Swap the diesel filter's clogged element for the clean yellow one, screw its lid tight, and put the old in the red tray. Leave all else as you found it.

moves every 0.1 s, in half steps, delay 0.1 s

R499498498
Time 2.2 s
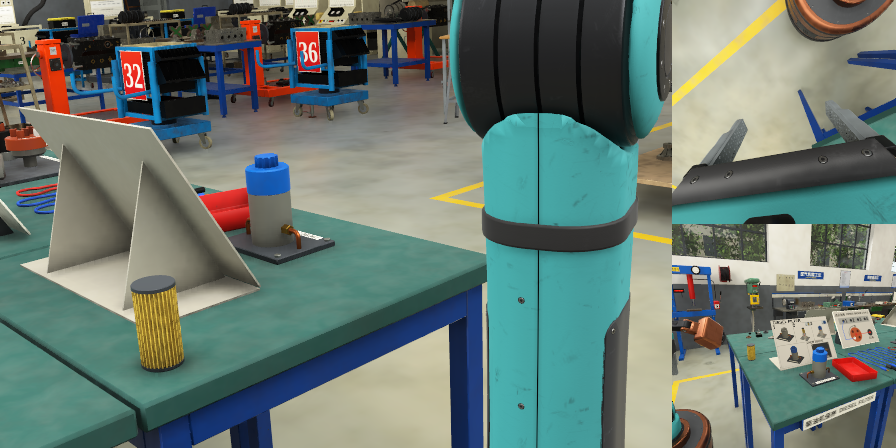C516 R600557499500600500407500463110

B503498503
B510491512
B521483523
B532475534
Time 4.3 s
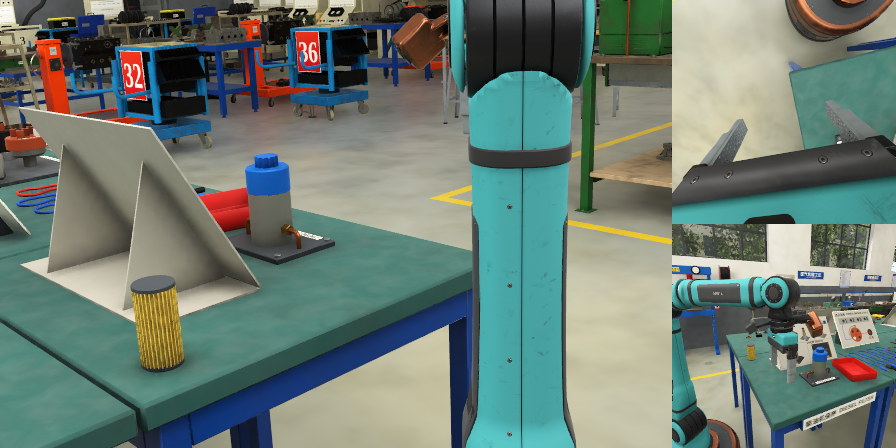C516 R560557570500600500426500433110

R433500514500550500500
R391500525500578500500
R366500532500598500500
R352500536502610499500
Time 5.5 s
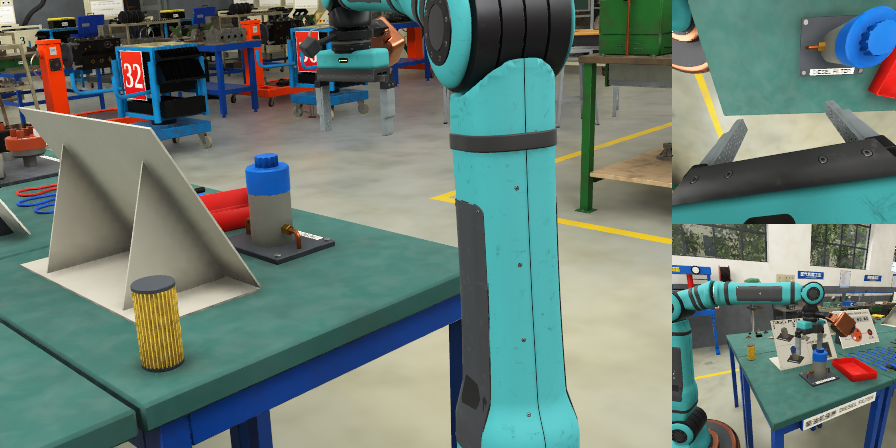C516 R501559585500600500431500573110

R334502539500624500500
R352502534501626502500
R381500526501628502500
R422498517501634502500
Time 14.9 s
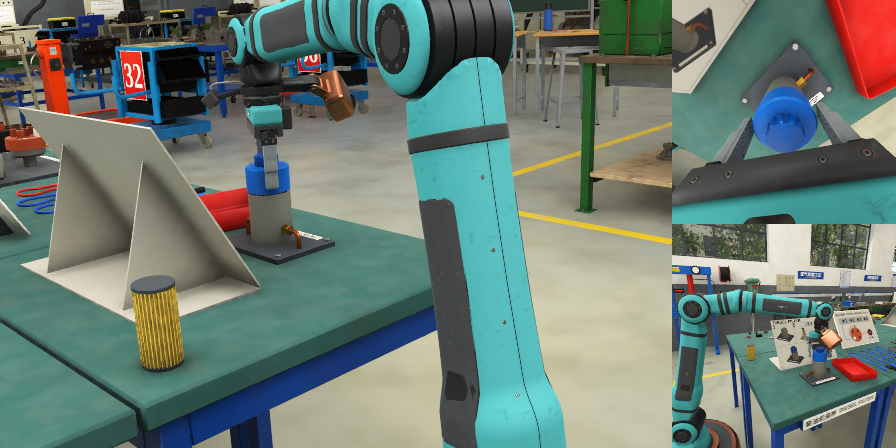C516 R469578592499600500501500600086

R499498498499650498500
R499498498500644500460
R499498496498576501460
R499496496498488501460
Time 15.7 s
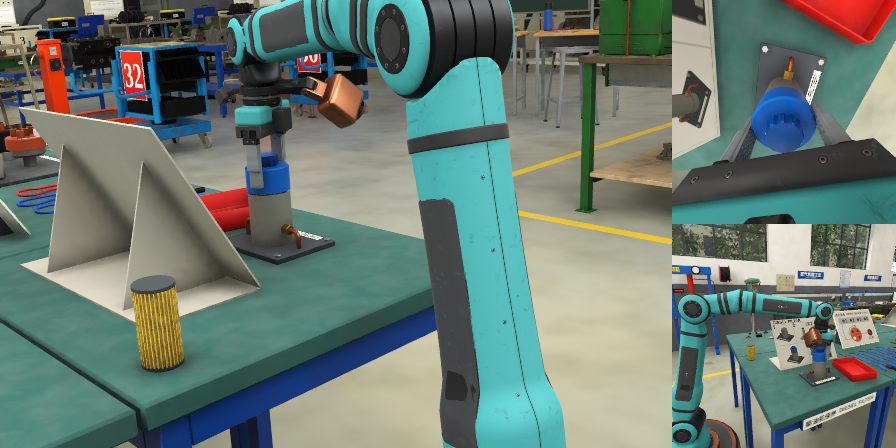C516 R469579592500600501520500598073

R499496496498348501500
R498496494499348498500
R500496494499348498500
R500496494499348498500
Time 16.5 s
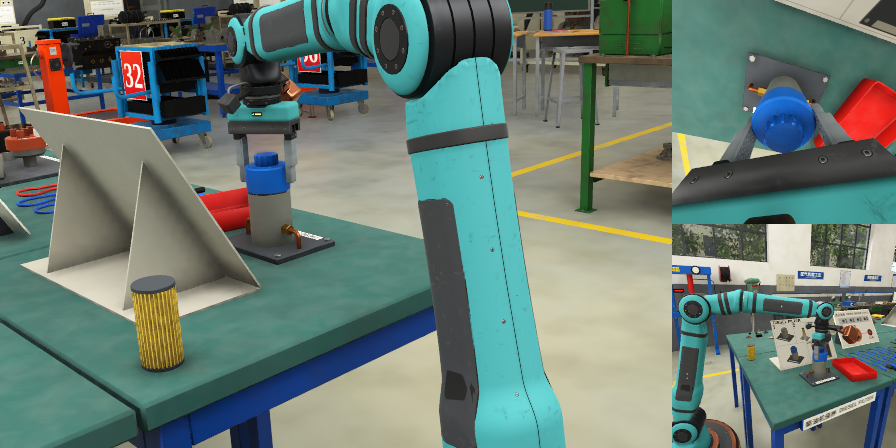C516 R469578593500600500401500514073

R500496494499348498500
R502496493502348499500
R502496493502348499500
R502496493502348499500
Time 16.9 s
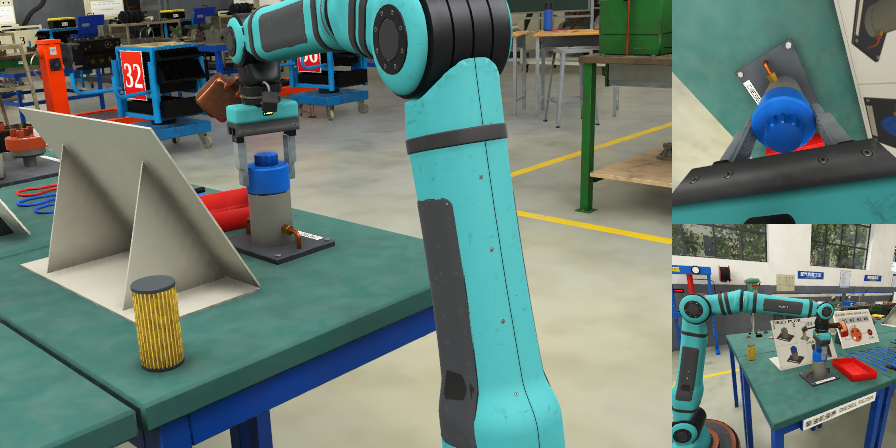C516 R469578593500600500422500437073

R502496493502348499500
R502496493502348499500
R502496493502350499500
R503496495502350499500
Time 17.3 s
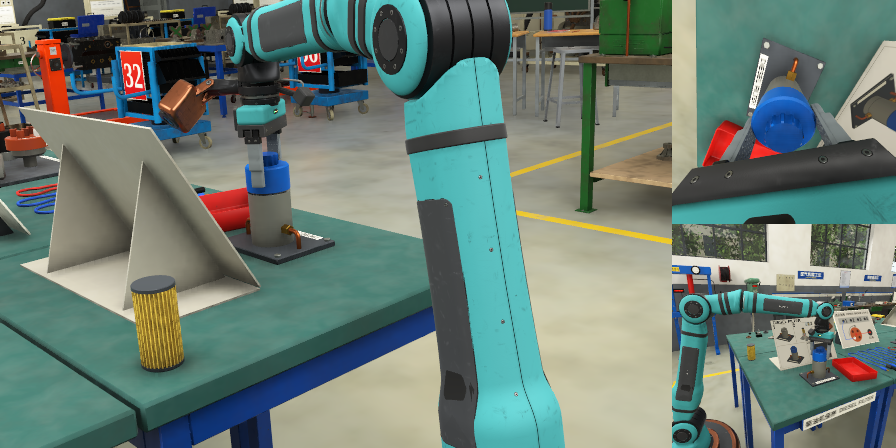C516 R469578592500600500493500400073

R503496495500350500500
R503496495500348500500
R503496495500348500500
R503496495501348502500
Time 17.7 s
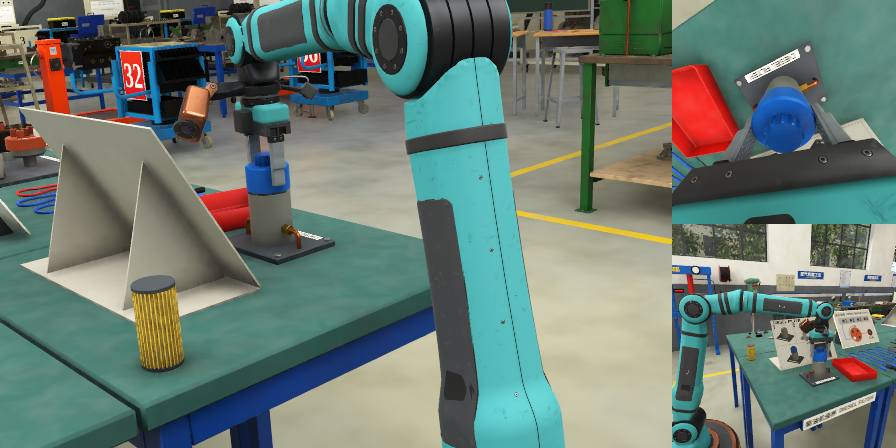C516 R469578592500600500567500426073

R503496495501348502500
R501496496501348502500
R501496498501362502500
R501496498501404502500
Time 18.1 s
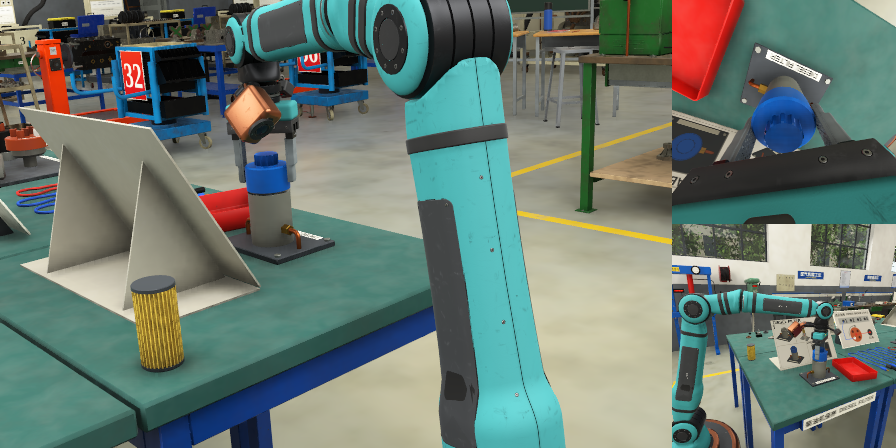C516 R469578592500600500599500489073

hold
R501496498500478500500
hold
hold
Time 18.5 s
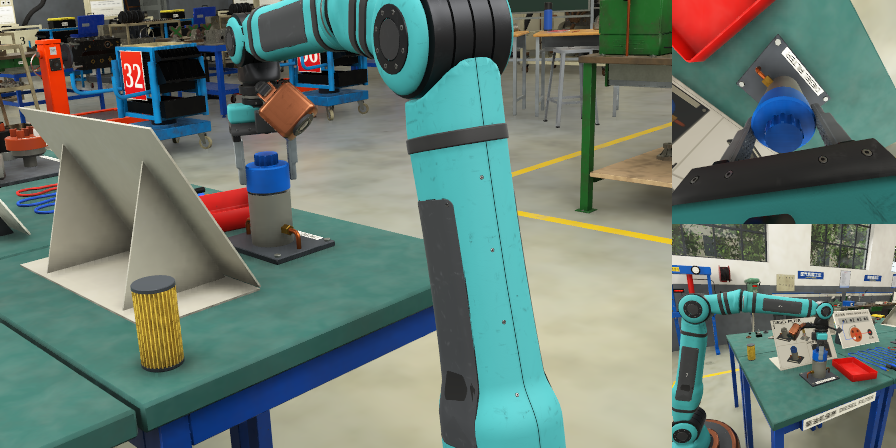C516 R469578592500600500598500521073

hold
R501496496501546502513
R501496496501590502500
R499496496501628502500
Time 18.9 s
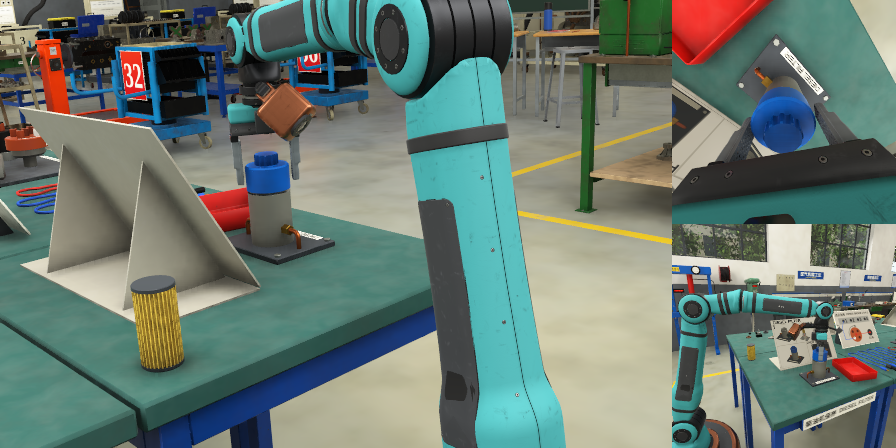C516 R469578592500600500600500503086

R499498498500642500500
R499498498500648500500
R499498498500650500500
R501498498501650502500
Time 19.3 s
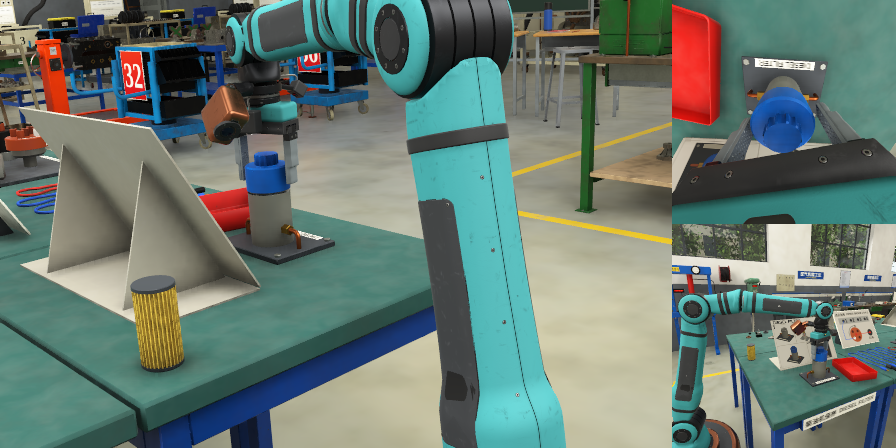C516 R469578592501600500573500432086

R501498498501650502500
R501498498501650502500
R499496498500650500500
R499496498500648500500
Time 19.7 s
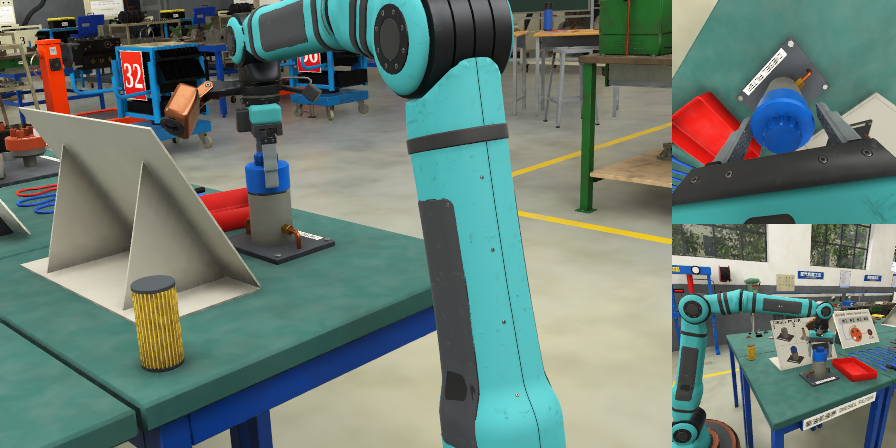C516 R469578592500600500500500400086

R499496498502648499500
R501498498502648499500
R501498498502650499500
R499498498502650499500
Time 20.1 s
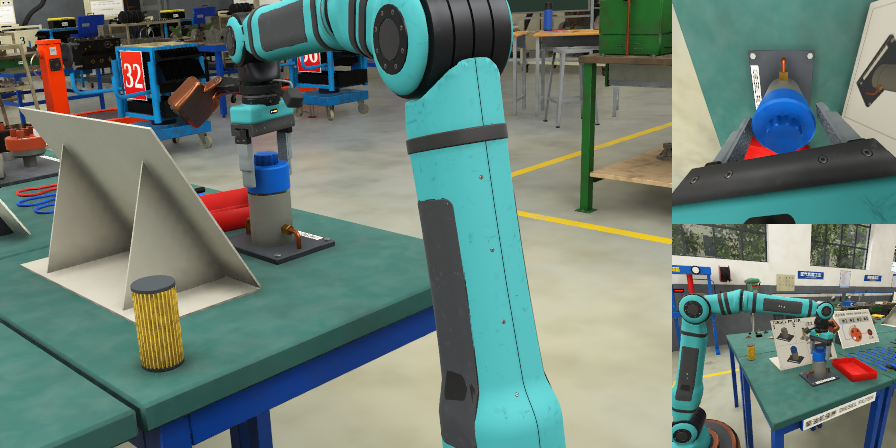C516 R469578592500600499427500431086

R499498498502650499500
R499498496502648499500
R499496496502648499500
R499496496500650500500
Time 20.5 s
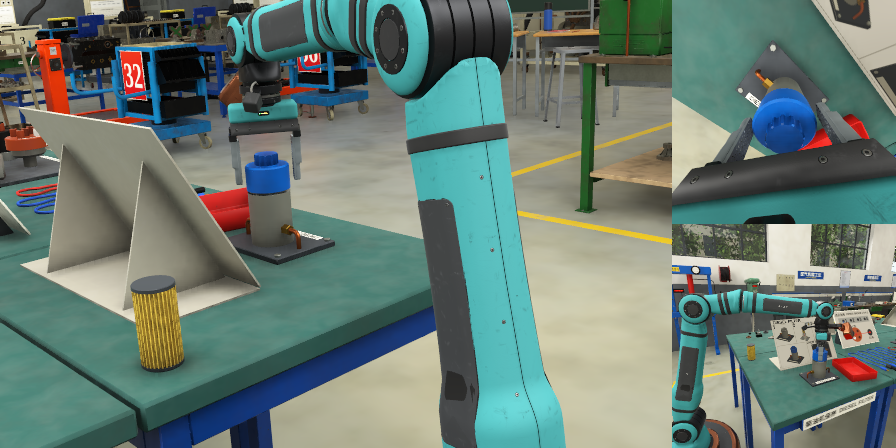C516 R469578592500600500400500506086

R499496498500650500500
R501498498500650500500
R501498498499634498460
R501498498499558498460
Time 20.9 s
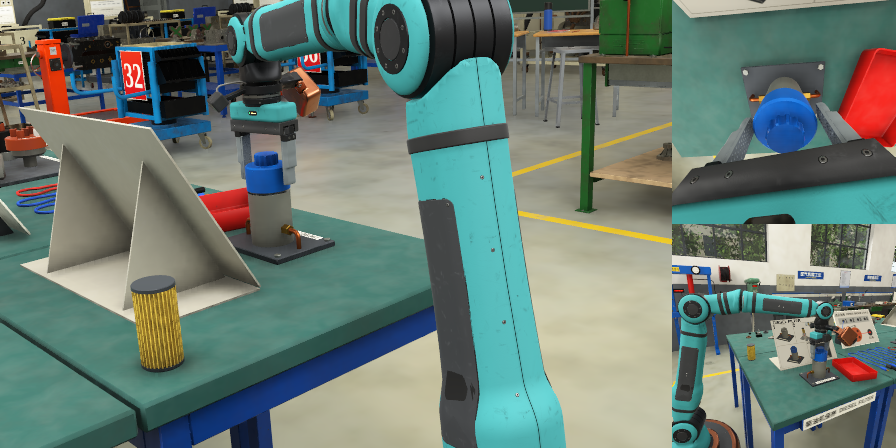C516 R469578592499600500435499576075

R501496496499470498460
R503496495499400498490
R503496495499366498490
R503496495501354498490
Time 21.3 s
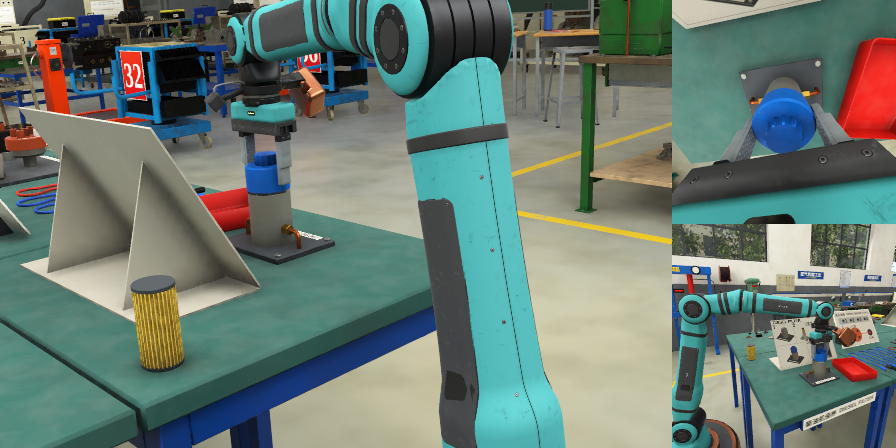C516 R469578592499600500416500555073

R501496496501350498500
R501496496502348499500
R501496496502348499500
R501496498502348499500
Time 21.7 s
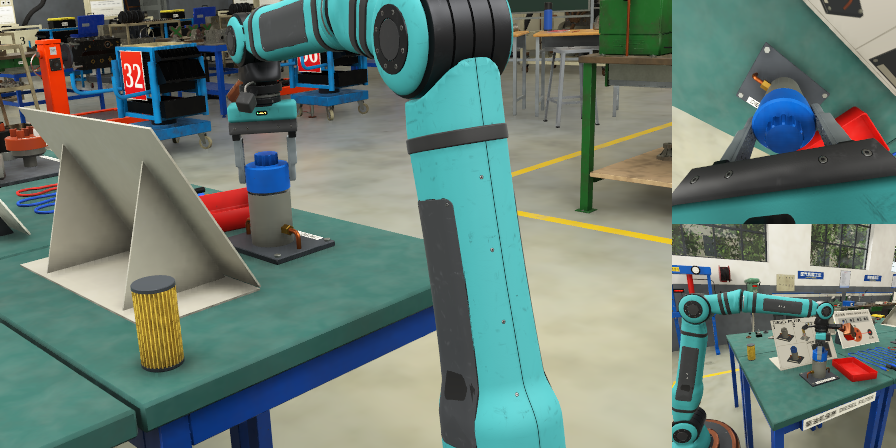C516 R469578592500600499403500477073

R501496496502348499500
R501496496502348499500
R501496496502348499500
R501496496502348501500
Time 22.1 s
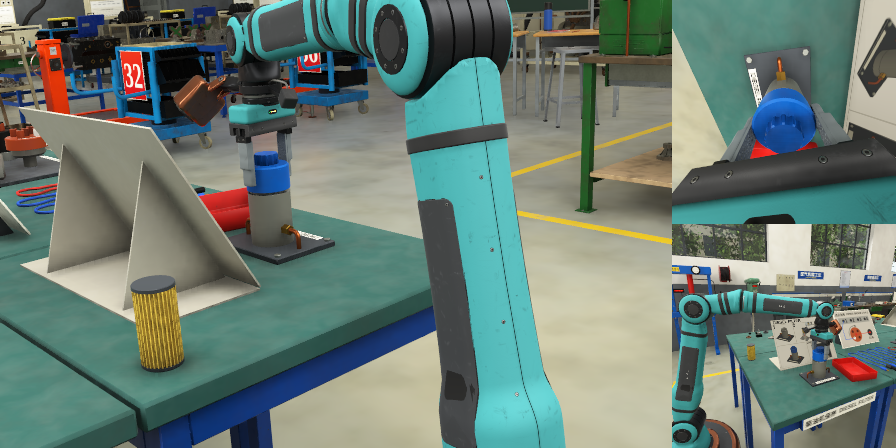C516 R469578592500600499450500414073

R501496496501348502500
R501496496501348502500
R499496496501348502500
R498496494501348502500
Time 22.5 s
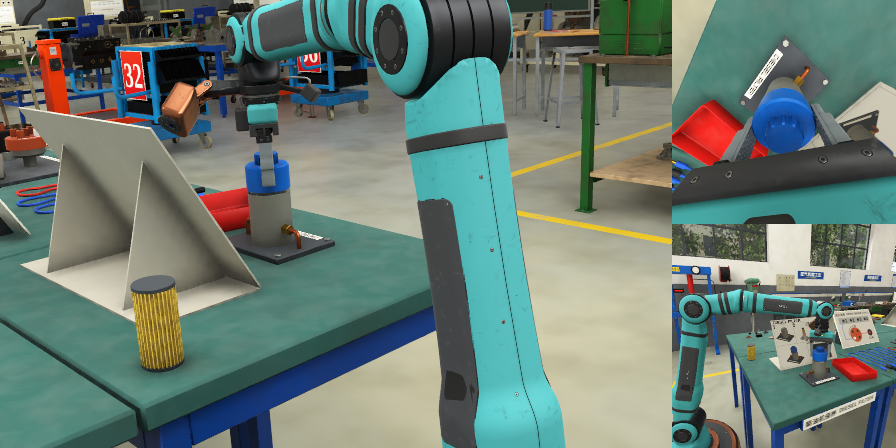C516 R469578593501600500529500404073

R498496494501348502500
R500496494501348502500
R500496494501348502500
R500496494499348502500
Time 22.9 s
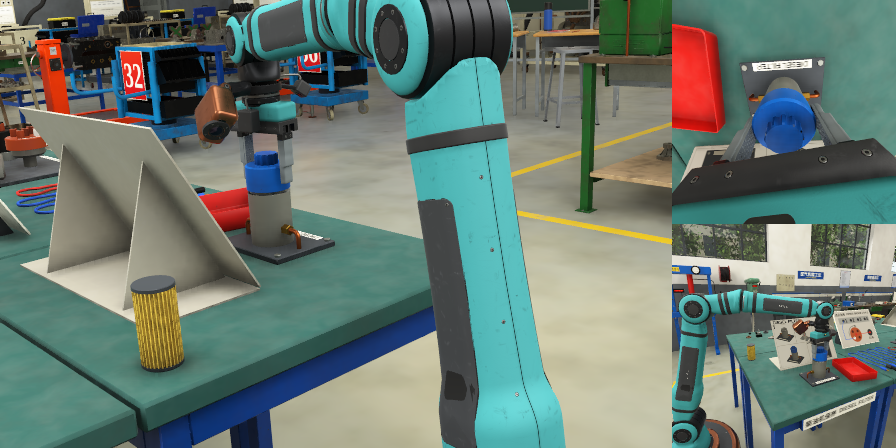C516 R469578593501600500589500455073

R500496494498362501513
R500496494498438501500
R500496494501526502500
R499498498500600500500
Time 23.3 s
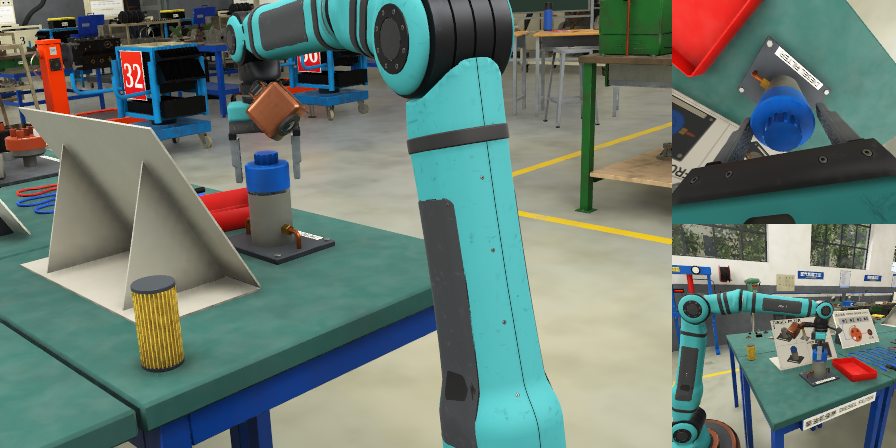C516 R469578592500600500600500499086

R499498498500634500500
R499498498500646500500
R499498498501648502500
R499498498501650502500
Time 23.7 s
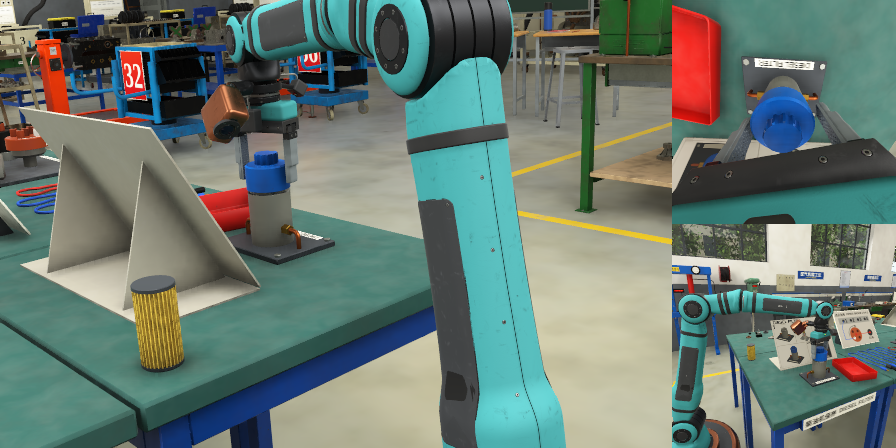C516 R469578592500600500573500431086

R499498498501650502500
R501498498500650500500
R501498498500648500500
R501496498502648499500
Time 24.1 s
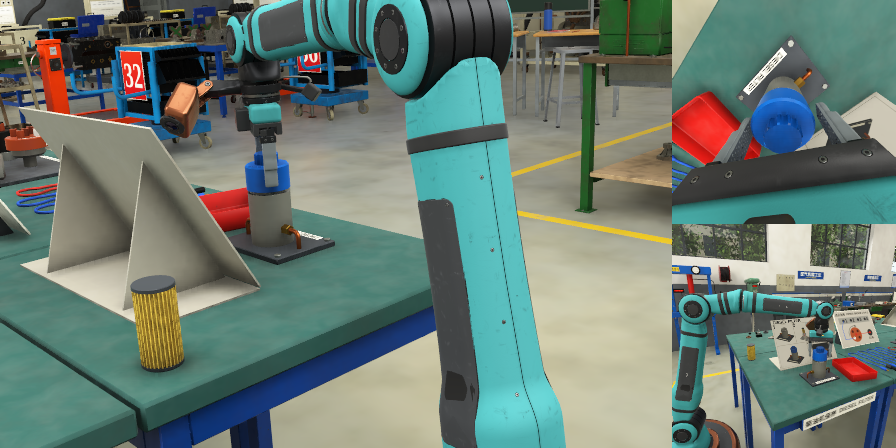C516 R469578592500600499500499400086

R499496498502648499500
R499496496502650499500
R499498496502650499500
R499498496502650499500
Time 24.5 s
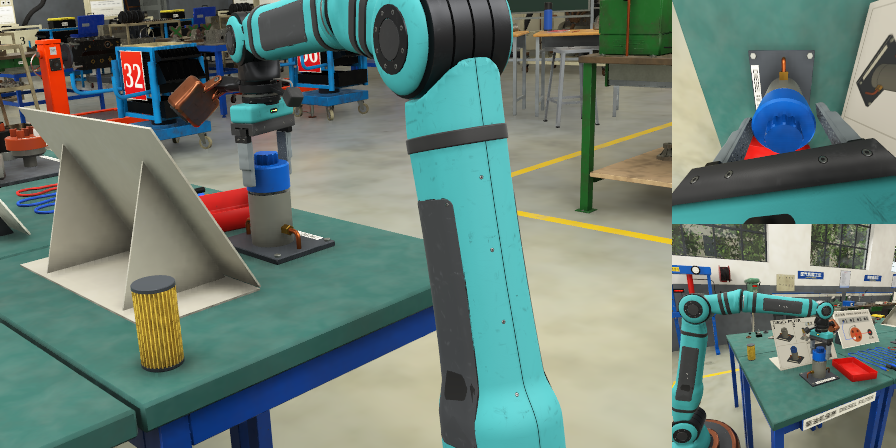C516 R469578592500600499427500432086

R501498498502650499500
R501496498502650499500
R501496498502648499500
R499496498500648500500
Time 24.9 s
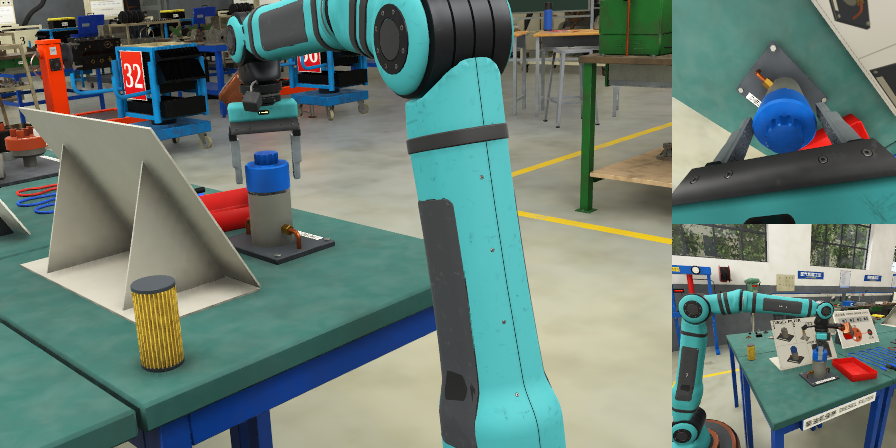C516 R469578592500600500400500506086

R499498498500648500500
R499498498500650500500
R499498498499634498460
R499496498499560498460
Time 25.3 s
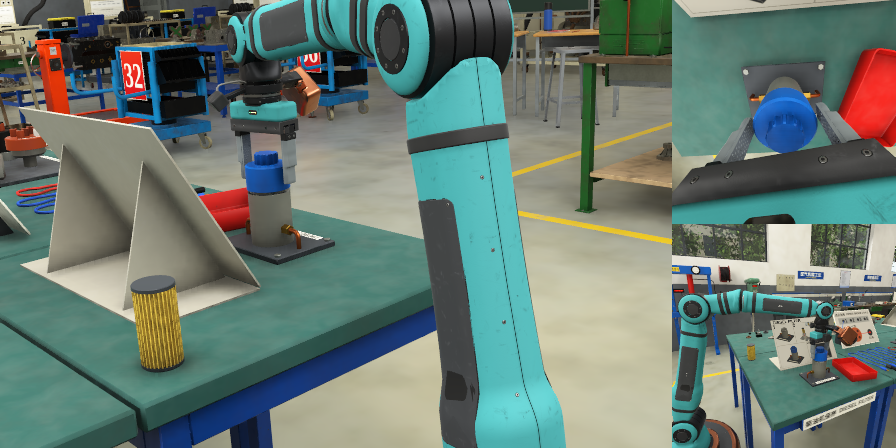C516 R469578592499600500435500576082

R499496498499472498460
R503496495499400498490
R503496495500366500490
R501496496502352499490
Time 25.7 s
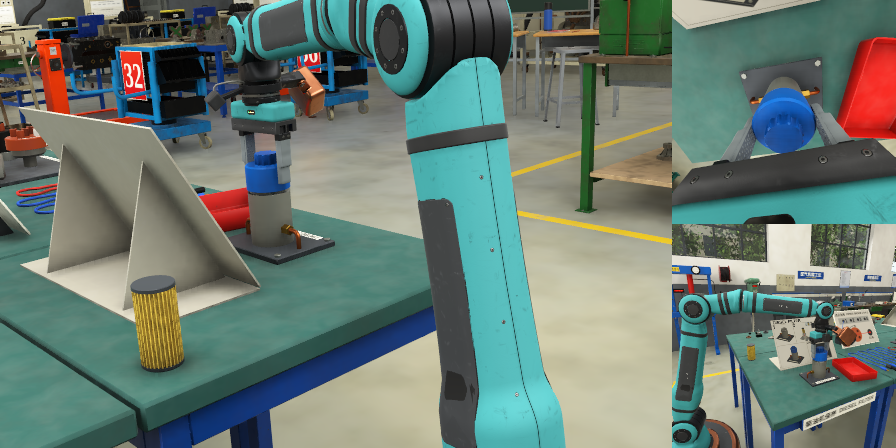C516 R469578592500600500416500555073

R501496496502350499500
R501496496502348499500
R501494496502348499500
R501494496502348499500
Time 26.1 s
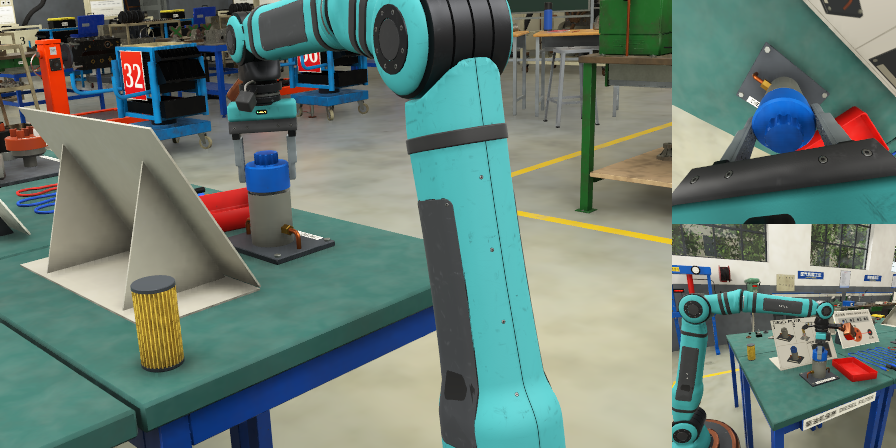C516 R469578592500600500401500487073

R501494496502348499500
R501494496502348499500
R501494496500348500500
R501494496501350502500
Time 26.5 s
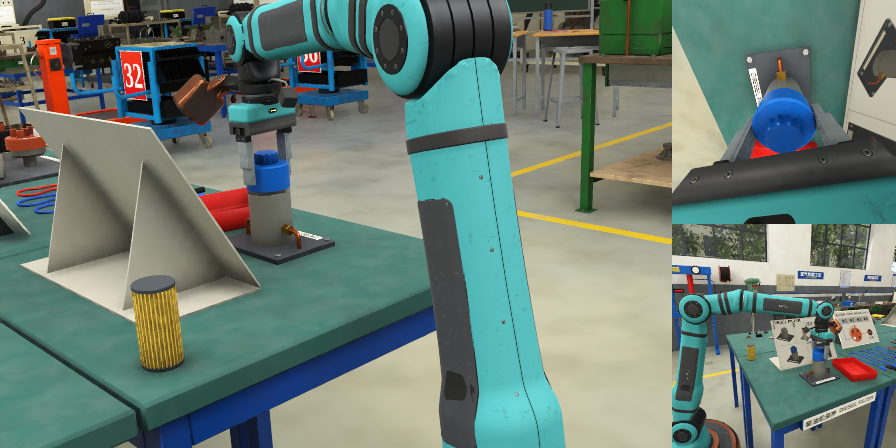C516 R469578592500600500450500413073

R501494496501350502500
R501494496501348502500
R501494496501348502500
R500492494501348502500
